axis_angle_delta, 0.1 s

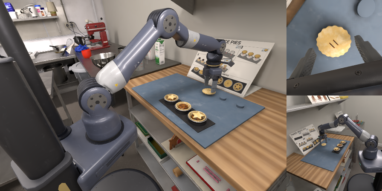R 599 -292 53, -1 0 -100, -80 -60 1, 79. Base. Camera -183 -424 437, 68 54 -49, 58 -81 -9

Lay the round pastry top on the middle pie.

position: 0.0 0.0 -1.5; rotation: -0.48 -0.87 -0.05 0.1
